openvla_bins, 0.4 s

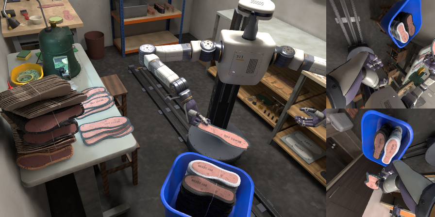R 193 76 1142, 71 48 -52, -9 79 60, 0, tips 16 37 124, 21 51 125, 4 51 125, -12 47 122, -28 49 109. L 679 30 1238, -90 -33 28, 17 -86 -48, 40, tips 15 -19 124, 21 -74 125, 4 -74 125, -13 -74 122, -28 -77 109. Base. Camera 1706, 6 -76 -65

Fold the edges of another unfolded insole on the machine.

42 118 132 123 189 180 0 128 128 128 128 128 128 128 128 128 128 128 128 128 128 128 128 128 128 128 128 128 106 128 128 128 128 128 128 128 128 128 128 128 128 128 128 128 128 128 128
